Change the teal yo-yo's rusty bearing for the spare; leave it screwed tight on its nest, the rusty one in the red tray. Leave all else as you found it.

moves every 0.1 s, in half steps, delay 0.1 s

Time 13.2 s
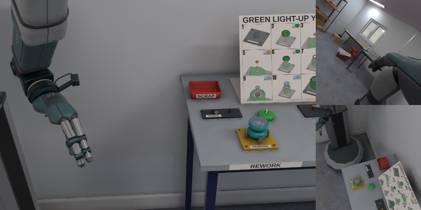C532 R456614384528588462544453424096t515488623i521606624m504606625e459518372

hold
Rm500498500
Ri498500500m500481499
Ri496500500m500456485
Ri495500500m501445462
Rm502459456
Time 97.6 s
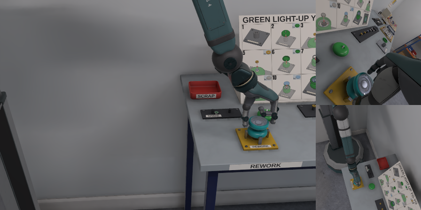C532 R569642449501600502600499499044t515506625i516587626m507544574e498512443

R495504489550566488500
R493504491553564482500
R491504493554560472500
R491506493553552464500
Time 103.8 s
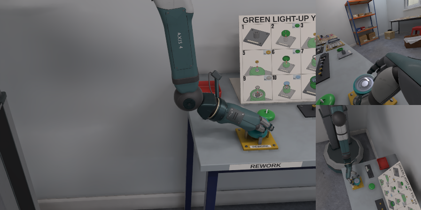C532 R568643448559560554567500426039t515510624i515583625m507543574e494529440

R500500500498498504500t500499500i500495500
R500500500498498504500i500495500
R500500500498498502500t500501500i500499500
R500500500498498502500t500506500i500496500m500500499
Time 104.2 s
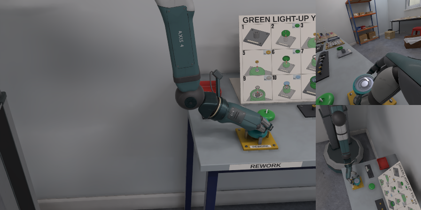C532 R568643448557562553568500427037t515509624i515578626m507543574e494528440

R500500500498498502500t500508500i501494499m500500497
R500500500498498504500t500508500i501493499
Ri501493499m500500497
R502498500495496505500m500500497
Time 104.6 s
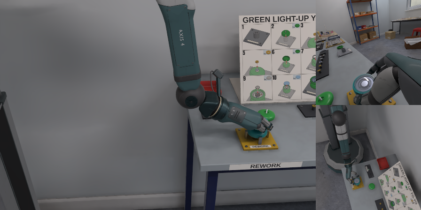C532 R568643448556564553569500427034t516511625i516578625m507543571e494527440

R506496503479486520500m500500497
R507492505464472532500m500500497
R507492505455462535500
R509494505454456533500m500500497
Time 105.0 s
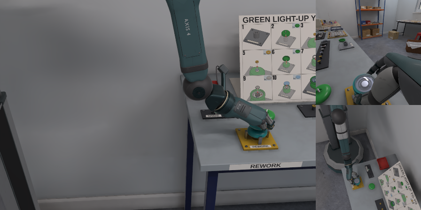C532 R568643448541578547576499435034t516511625i515578625m507543568e496520440

R507494505454452527500
R507496507455448521500
R505498507456444515500m500501499
R503498508456442511500
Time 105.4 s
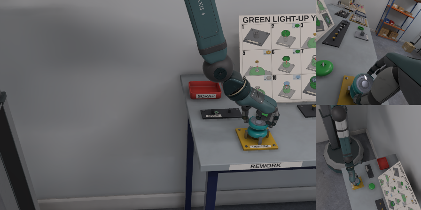C532 R569642449507597522596499472034t516511625i516577625m507543565e498513442

R501498508457442505500
R499500508458440499500
R499500508456440495500
R497502508457442491500
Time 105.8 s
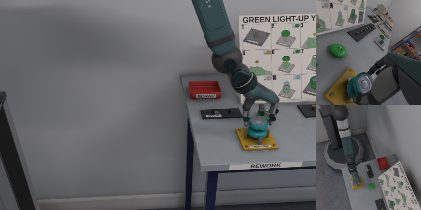C532 R569642449502600494599499510035t517511625i516578625m507544564e498512444

R495502507458444485500
R493502507460448481500
R496502503475468487500
R498502500491490495500t497507499
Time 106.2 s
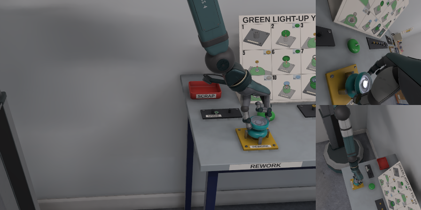C532 R568642450522591465585500553034t517512625i516578625m507544564e498513447

hold
R500500500
Rt498505500i500495500
Rt500502500i500498500
R500500500500500500500t500499500i500501500
Rt500497500i500503500
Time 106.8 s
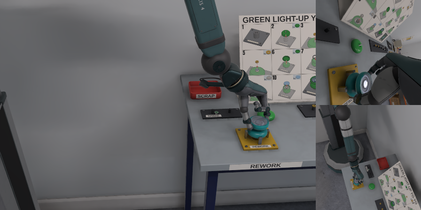C532 R568642450524590464584500555035t517511625i515579625m507544564e498513447

Rt500495500i500504500
hold
Rt500499500i500504500m500499503
Rt499501500m500500506
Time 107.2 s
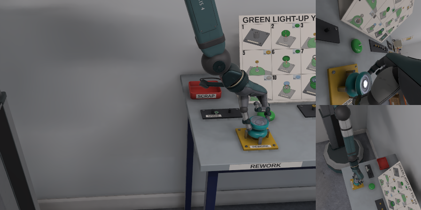C532 R568642449524590464584500555041t517507625i515583625m507544565e498513447

Rm500500506
Rm500500506
hold
hold
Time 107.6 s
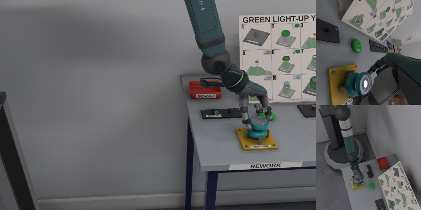C532 R568642450524590464584500555041t516508625i515585625m507544572e498513447

Rt500504500i500495500m499500502
hold
Rt500504500i500495500
Rt500499500i500495500
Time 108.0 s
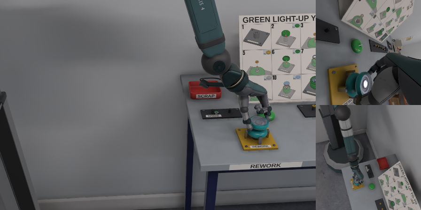C532 R568642450524590464584500555036t516511625i515580625m506543575e498513447

Ri500495500
Rt500501500i500499500
Rt500507499i501494499m500500498
Rt500513499i501489499m501500497
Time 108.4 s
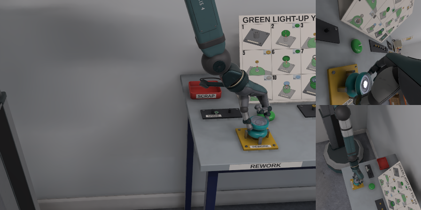C532 R568642450524590464584500555035t516511624i515578625m506543574e498513447

Rt500513499i501487498m501500497
R500496500t500514499i501486498m500500497
Ri501485498m500500497
R500494500m500500497
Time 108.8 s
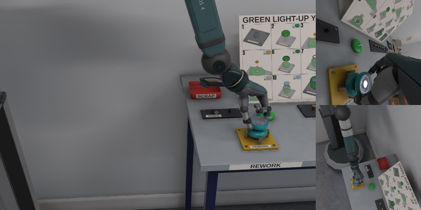C532 R568642450524590464584500555033t516512624i515577625m506544570e498513447

Ri501486498m500500497
hold
Rm500500497
hold
Rm500500497
hold
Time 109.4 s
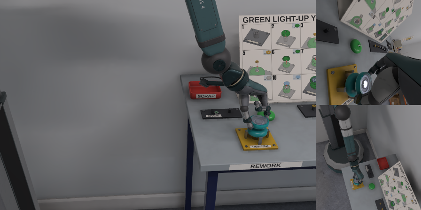C532 R568642450524590464584500555034t516512624i515577625m506544565e498512447

hold
R498498500m500501499
hold
hold
R498502498
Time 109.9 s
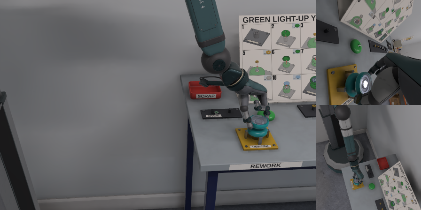C532 R568642450524590464584500555034t516512624i515577625m506545563e498512447

R498504498
R498504500
R498504500
hold
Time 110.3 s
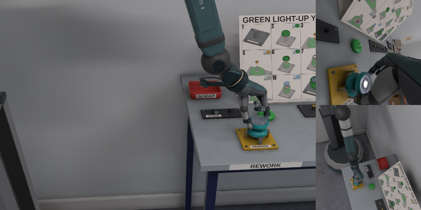C532 R568642450524590464584499555034t516512624i515577625m506545563e498512447

hold
hold
R500500498502502502500t500507499i501493499
R500498498t500499500i500499500
R500498500502502502500t500498500i500502500
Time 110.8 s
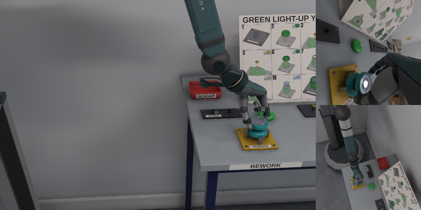C532 R568642450523591465584500554034t516512624i515578625m506545563e498513447

R500498498506506503500t500496500i500504500
R502498496523528511500t500494500i500508500m500499503
R507496493540552517500t500496500i500507500m500500506
R507496491548562516500t500499500i500504500m500499507
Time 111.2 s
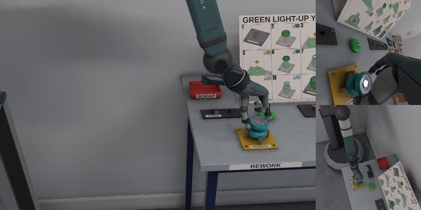C532 R568642449516594470589499546040t516508624i515583625m506544564e498512446

R503498492549566512500m500500506
R501500492548566504500i500499500m500500505
R499500490549566498500
R497502490549566492500m500500502
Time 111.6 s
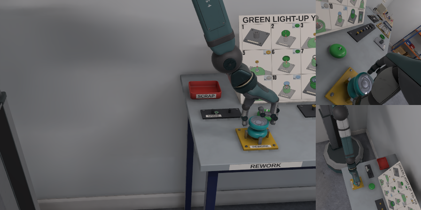C532 R568642449501600503600499498043t516507624i515587625m506544572e498512443

R495502491550564484500
R491504493549558478500
R491506493552554470500
R491508495553548462500
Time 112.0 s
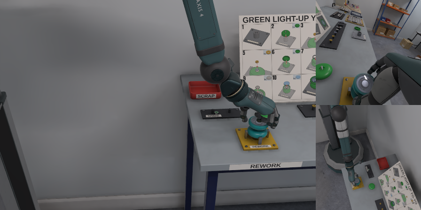C532 R568642448525589539585499447043t516507624i515586625m506544574e497516441

R491508495549540460500
R495504495529522473500
R496502498511508491500
R500500500502502498500
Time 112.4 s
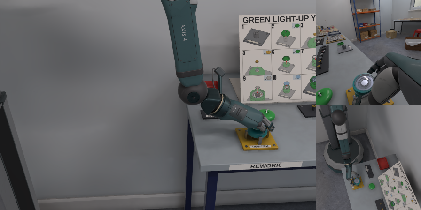C532 R568642448553567552570500428043t516507624i515586625m506544574e495525440

hold
Rt499504500i500496500
R500500500498498502500
R502500500t500504500i500495500
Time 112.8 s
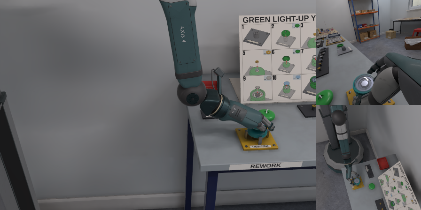C532 R568643448554566552570500428042t515508624i515585625m506544574e495525440

R502500500498498502500t500504500i500495500
R500500500498498502500t500504500i500495500
R500498500498498502500t500499500i500495500
R500498500498498502500t500502500i500497500
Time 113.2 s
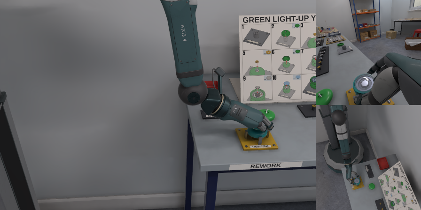C532 R568643448552568552571500429035t515512624i515580626m506544574e495525440

R500500500498498504500t501506499i501494499m500500497
R500500500
R502498500498498502500t500508499i500493499m500500497
R502498500498498502500t500507500m500500497
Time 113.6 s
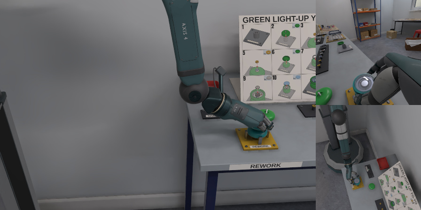C532 R568643448550570551571500430034t515512624i515579625m506544572e495524440

R500498500498498502500i501493500m500500497
R500498500496496503500m500500497
R504496502480484516500
R508494503464470530500m500500497
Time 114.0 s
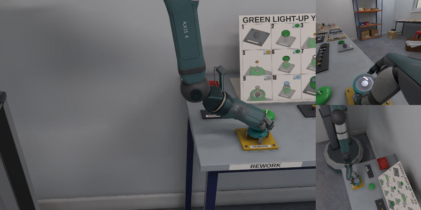C532 R568643448546574549574499432034t515512624i515579626m506544568e496521440

R509494505458462531500
R507494505458456527500
R507496507457452523500
R505498507458448517500
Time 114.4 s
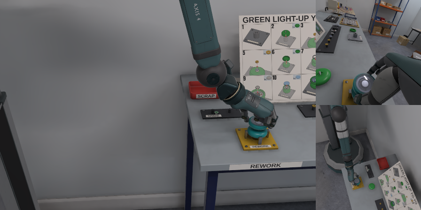C532 R568642448516594532591499457034t516512624i516578626m506544565e498513441

R503496506458446511500
R503498508459446507500
R501500508459444503500
R499500508460444499500
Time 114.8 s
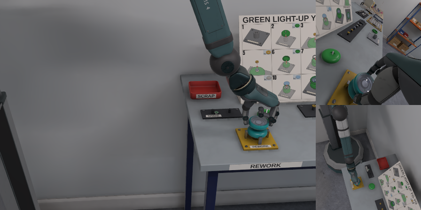C532 R569642449502600507600499492034t516512625i516578626m506544565e498512443

R497500508460444495500
R495502507459444491500
R495502507460446485500
R493502505462452481500
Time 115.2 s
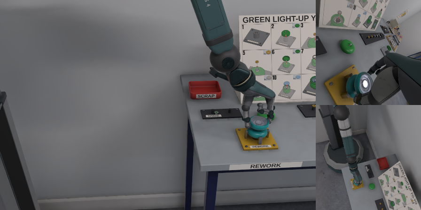C532 R568642449508597478594500534034t516512625i516578626m506544565e498512446

R496502503477470487500
hold
hold
R500500500500500500500
